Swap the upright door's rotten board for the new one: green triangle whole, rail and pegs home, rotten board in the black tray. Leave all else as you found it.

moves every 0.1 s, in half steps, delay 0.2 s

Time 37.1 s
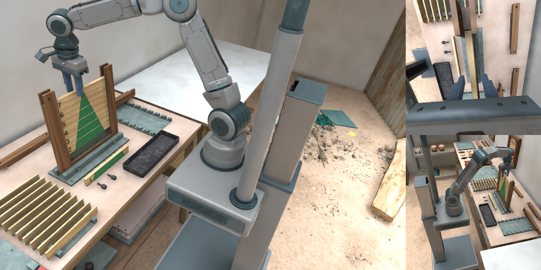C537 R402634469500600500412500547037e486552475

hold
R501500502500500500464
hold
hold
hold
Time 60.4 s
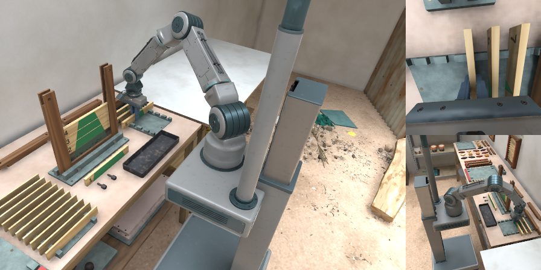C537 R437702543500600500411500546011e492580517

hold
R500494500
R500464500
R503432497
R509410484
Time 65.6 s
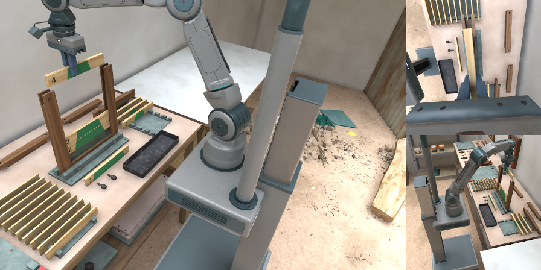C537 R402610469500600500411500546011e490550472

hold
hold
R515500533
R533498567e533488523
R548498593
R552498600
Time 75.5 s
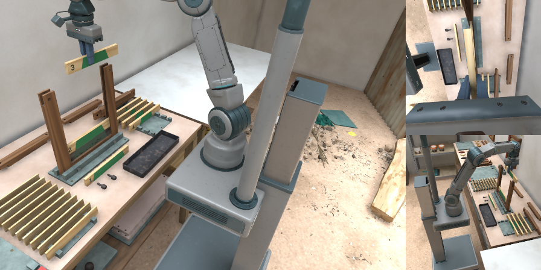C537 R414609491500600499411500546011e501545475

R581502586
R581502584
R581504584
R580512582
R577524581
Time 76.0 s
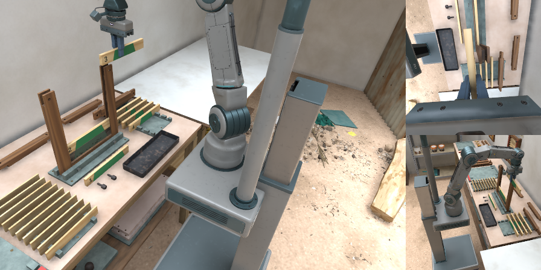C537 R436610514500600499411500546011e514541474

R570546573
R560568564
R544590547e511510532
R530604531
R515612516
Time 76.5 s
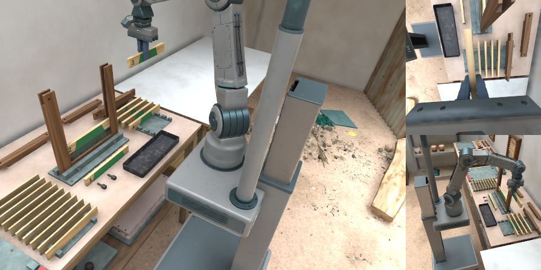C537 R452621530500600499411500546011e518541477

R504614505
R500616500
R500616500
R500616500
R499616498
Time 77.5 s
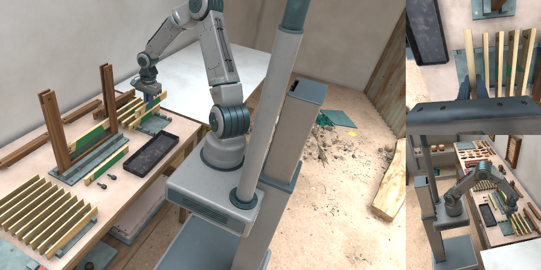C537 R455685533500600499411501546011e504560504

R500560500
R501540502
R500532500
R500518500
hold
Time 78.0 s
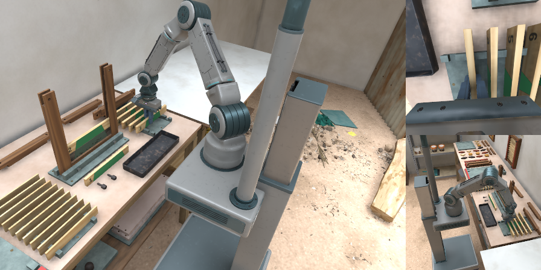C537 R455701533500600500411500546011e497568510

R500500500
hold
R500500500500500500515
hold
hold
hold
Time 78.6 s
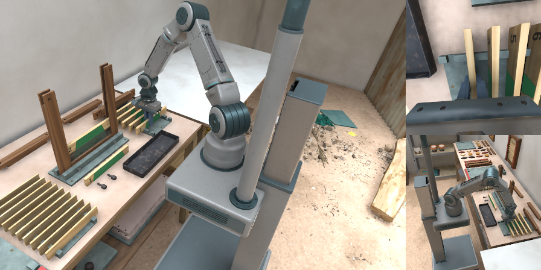C537 R455702533500600500411500546020e496570511

R500494500
R500466500
R499434498
R500414485
R497414467
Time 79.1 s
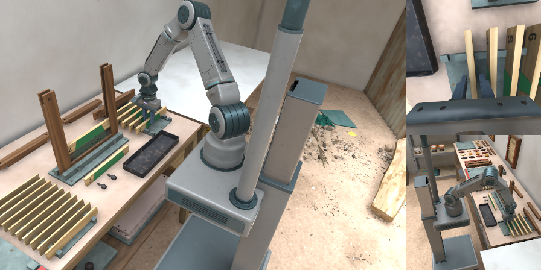C537 R455698533500600500411500546026e498568510

R492432436
R488452410500500500510
R481464398
R476466397
R466468399
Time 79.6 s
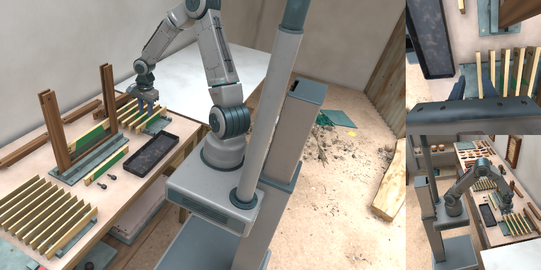C537 R452679516500600500411500546036e503553493

R460472400
R456474401
R452474405
R446476407
R440478410
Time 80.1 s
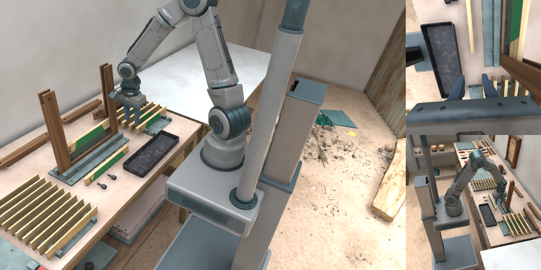C537 R443672492500600500411500546036e500548482

R430484416
R419488427
R410494441
R404498454
R401502483
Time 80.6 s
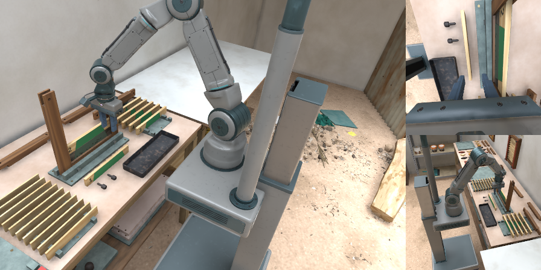C537 R424668471500600500411500546036e491549474

R407510509
R434536518
R467562513
R489570504
R499562503
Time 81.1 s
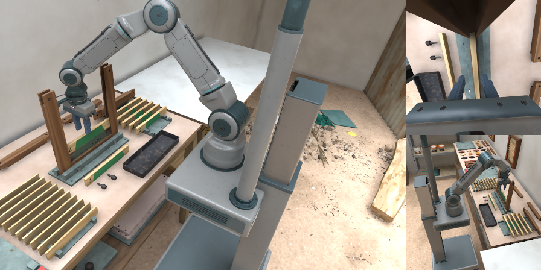C537 R402675469501600500411501546036e472564476

R501536502
hold
R502500499
R502500499500500500464
hold
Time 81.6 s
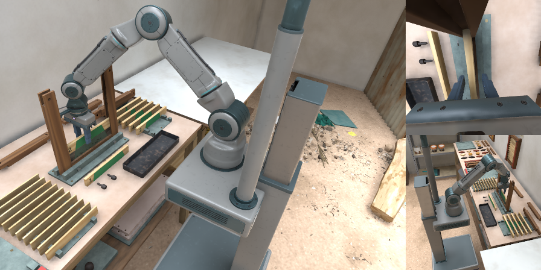C537 R402683470500600500411500546036e468568476

hold
hold
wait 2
R500468500
R500434500
R500412500
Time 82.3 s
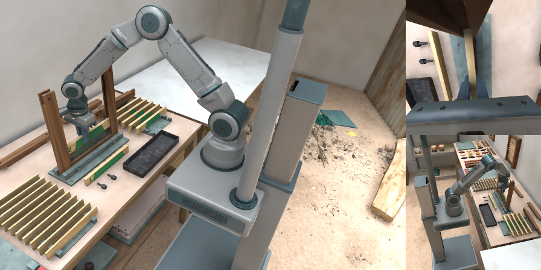C537 R402683470500600500411500546011e468567476

R501412502
R501412502
R500410500
R500410500
R500412500
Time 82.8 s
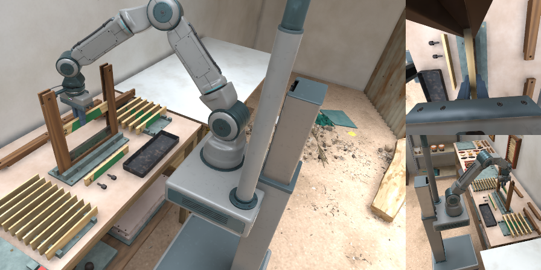C537 R402660470500600500411500546012e477559474

R500412500
R500410500
R500412500
R500412500
R500406500
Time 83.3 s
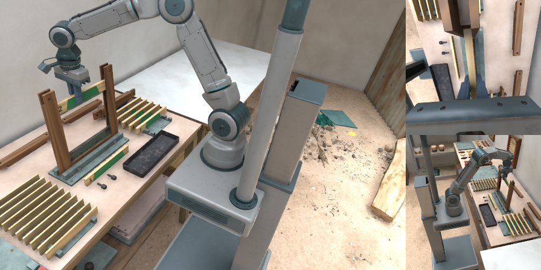C537 R402634469500600500411500546011e486551470

R501402502
R500410500e510494498
R500426500
R501458502
R500484500
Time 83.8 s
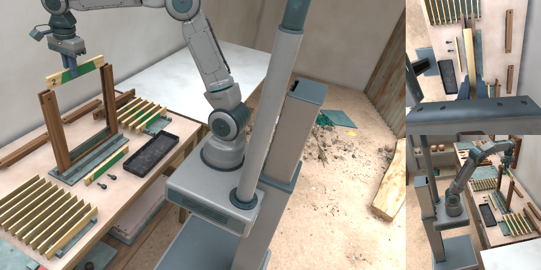C537 R402611470500600500411500546011e490549469

hold
hold
R514502531
R531500561
R547498587500502500500
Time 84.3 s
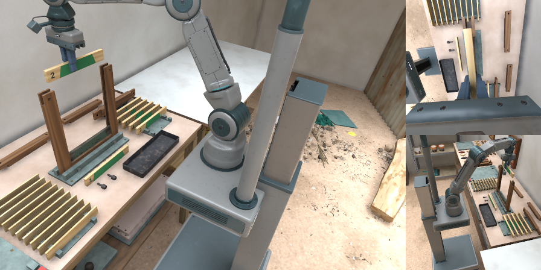C537 R403609471500600500411500546011e491548469

R554498593
R564500591
R573500585
R582500577
R586500569
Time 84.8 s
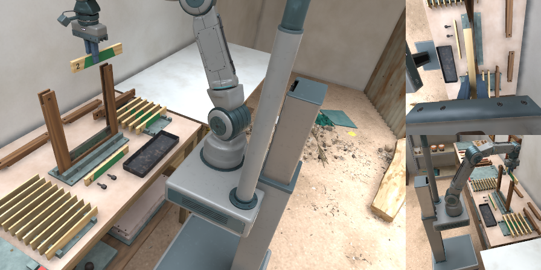C537 R418609494500600500412500547011e503543472

R589500568
R589502568
R589504568
R587508569
R584522566
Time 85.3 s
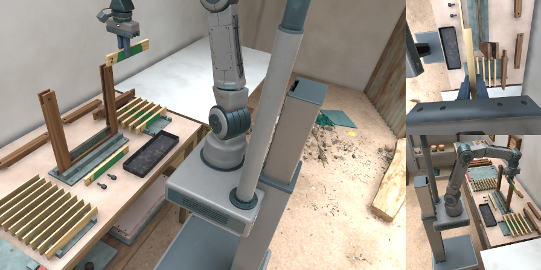C537 R442610512500600500412500547011e517539467

R578540561
R566564553
R553582541
R536596526
R521604515
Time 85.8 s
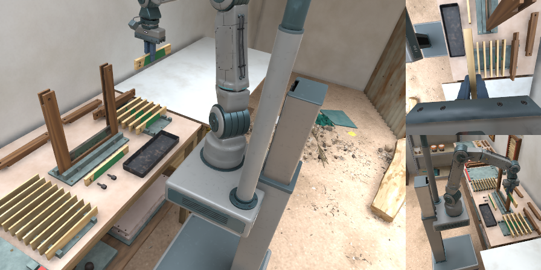C537 R461623526500600500412500547011e521538468

R509610507
R501612504
R500610500
R500610500
R500610500e471532563
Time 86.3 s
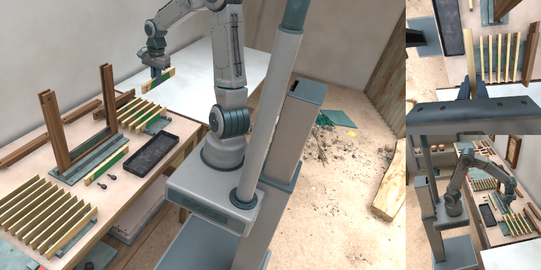C537 R464652529500600500412500547011e516542480

R497610499500498500500e468538565
R500610500
R499610498
R500606500
R500600500
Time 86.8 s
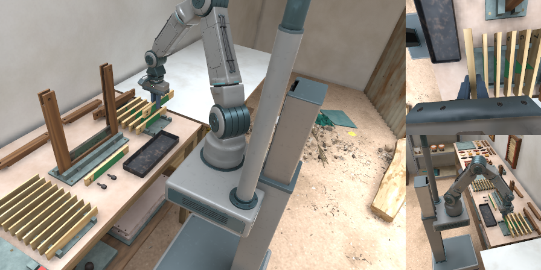C537 R464678529501600500411501546011e509550493

R500578500
R500554500
R500536500
R500530500
R500518500
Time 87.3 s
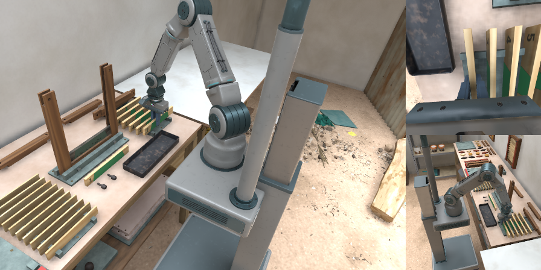C537 R464700529500600500411500546011e497564505

hold
hold
R502500499500500500515
hold
hold
hold
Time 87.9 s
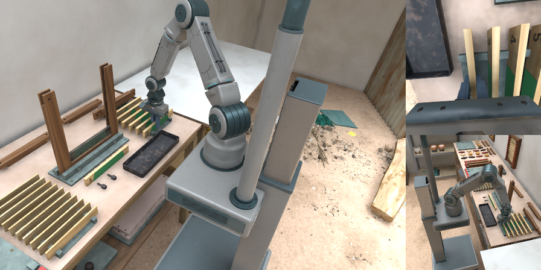C537 R464703529500600500411500546011e496565506

hold
hold
R498482501
R498450501
R498424494
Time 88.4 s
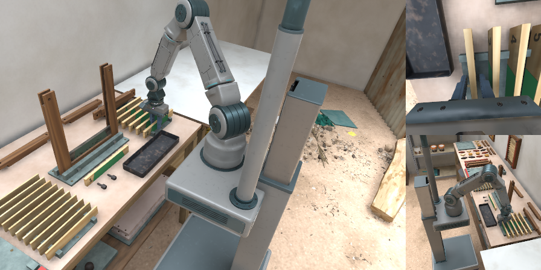C537 R464703528500600500411500546027e496565506

R491416484
R476430462
R459458435
R448478413500500500510
R446484407
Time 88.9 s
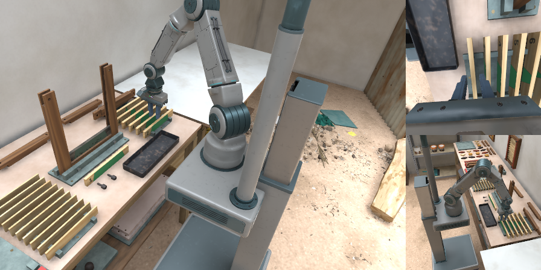C537 R460685523500600500411500546027e502554494

R449484404
R449486404
R449486404
R451486403
R450488406
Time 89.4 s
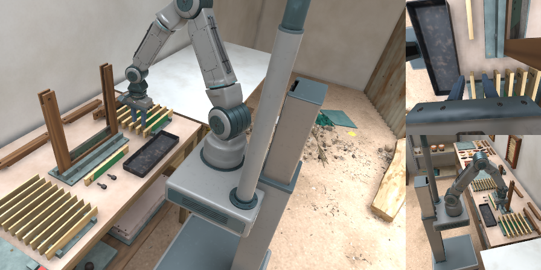C537 R446680499500600500411500546037e494550481

R443490411
R434492416
R425492424
R415496437
R407498449
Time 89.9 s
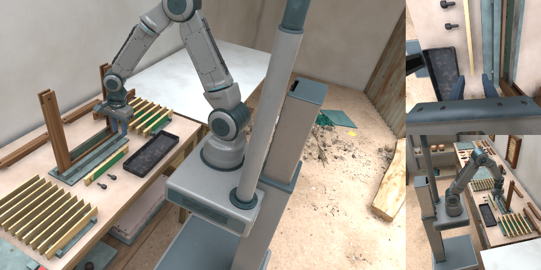C537 R432678477500600500411500546037e488551473

R403502472
R403504500
R422522516
R455550516
R481568507
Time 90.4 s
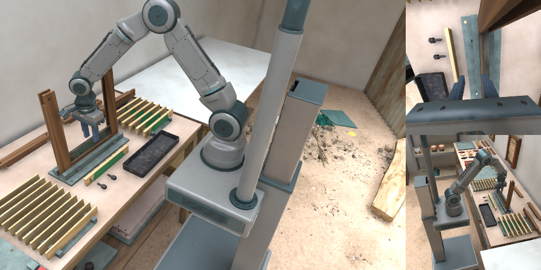C537 R406678468500600500411500546037e470563470

R495568504
R501550502
hold
R502504499
hold
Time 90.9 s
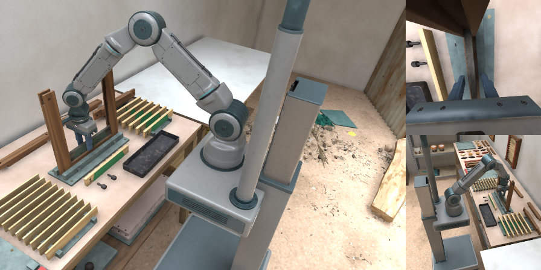C537 R402692470500600500411500546037e463571472

R500500500500502500464
hold
R500500500500500500500
hold
hold
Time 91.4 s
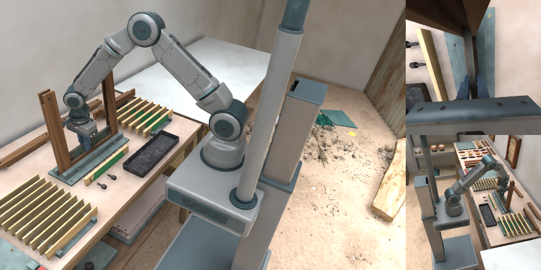C537 R402693470500600500412500547012e463571472

hold
R500468500
R500438500
R500418500
R500416500
R500414500
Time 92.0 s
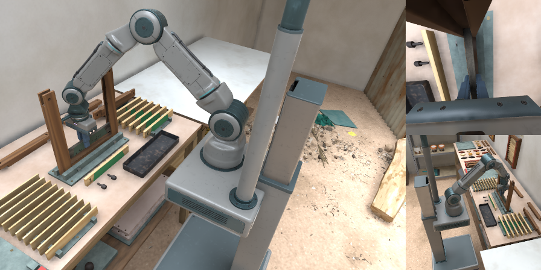C537 R402684470500600500412500547011e468566471

R500414500
R500414500
R500414500
R501414502
R501416502
